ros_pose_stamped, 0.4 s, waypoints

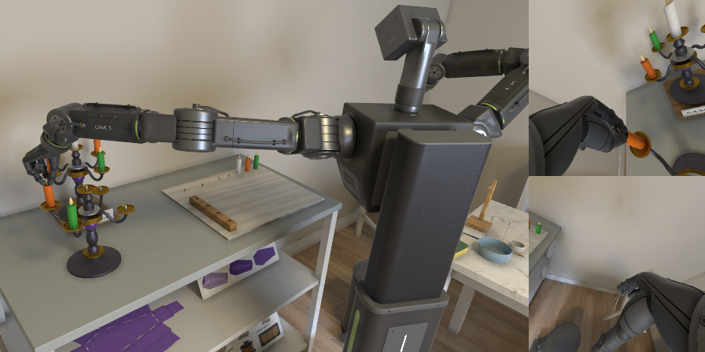R 482 -300 1184, 0 0 -100, 100 0 0, 81, tips 13 -10 103, 18 89 104, 3 90 105, -11 90 102, -24 88 86. L 207 859 1065, 0 0 -100, -50 -86 0, 0, tips 13 -33 105, 20 -44 105, 5 -47 105, -8 -34 49, -18 -34 44. Base. Camera -803 594 1543, 87 -25 -42, -24 -97 9
right_pose: {position: {x: 0.4824, y: -0.2996, z: 1.1841}, orientation: {x: -0.707, y: -0.707, z: 0.001, w: 0.001}}
right_gripper: {position: 0.0806}
right_thumb: {thumb_x: 0.0125, thumb_y: -0.0104, thumb_z: 0.1033}
right_index: {index_x: 0.0177, index_y: 0.0890, index_z: 0.1043}
right_middle: {middle_x: 0.0033, middle_y: 0.0896, middle_z: 0.1053}
right_ring: {ring_x: -0.0105, ring_y: 0.0899, ring_z: 0.1022}
right_little: {little_x: -0.0237, little_y: 0.0878, little_z: 0.0858}
left_pose: {position: {x: 0.2072, y: 0.8593, z: 1.0653}, orientation: {x: -0.965, y: 0.262, z: -0.001, w: 0.000}}
left_gripper: {position: 0.0000}
left_thumb: {thumb_x: 0.0126, thumb_y: -0.0335, thumb_z: 0.1045}
left_index: {index_x: 0.0202, index_y: -0.0439, index_z: 0.1053}
left_middle: {middle_x: 0.0048, middle_y: -0.0469, middle_z: 0.1053}
left_ring: {ring_x: -0.0083, ring_y: -0.0338, ring_z: 0.0492}
left_little: {little_x: -0.0182, little_y: -0.0344, little_z: 0.0444}
base: {forward: 0.0000, left: 0.0000, turn_left: 0.000}

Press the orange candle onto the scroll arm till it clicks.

right_pose: {position: {x: 0.4822, y: -0.3018, z: 1.1838}, orientation: {x: -0.707, y: -0.707, z: 0.001, w: 0.000}}
left_pose: {position: {x: 0.2071, y: 0.8627, z: 1.0488}, orientation: {x: -0.965, y: 0.262, z: -0.001, w: 0.000}}
left_thumb: {thumb_x: 0.0126, thumb_y: -0.0439, thumb_z: 0.1010}
left_index: {index_x: 0.0191, index_y: -0.0404, index_z: 0.1034}
left_middle: {middle_x: 0.0047, middle_y: -0.0421, middle_z: 0.1033}
left_ring: {ring_x: -0.0083, ring_y: -0.0348, ring_z: 0.0485}
left_little: {little_x: -0.0181, little_y: -0.0353, little_z: 0.0427}
base: {forward: 0.0001, left: 0.0000, turn_left: 0.000}
